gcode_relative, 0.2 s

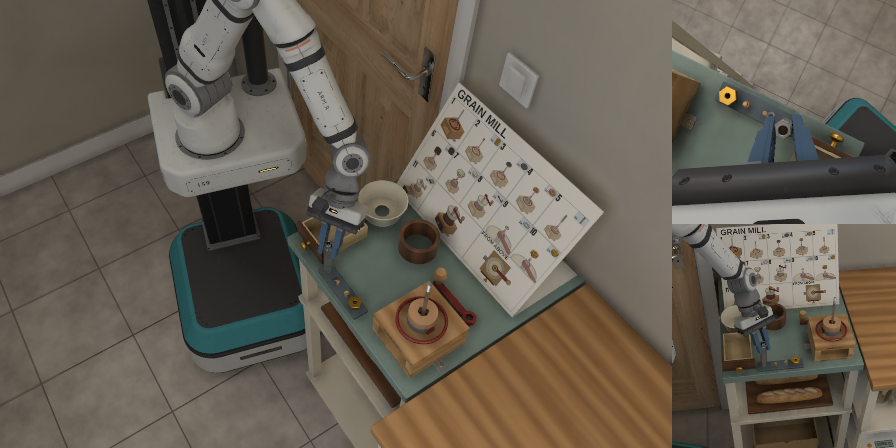R 461 179 95, 31 -29 -91, -68 -73 0, 18. Base. Camera 1183 -17 1224, -56 17 -81, 28 96 0

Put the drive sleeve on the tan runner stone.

G91 G1 X4.5 Y3.7 Z33.2 A0.0 B0.0 C0.0 S0.3
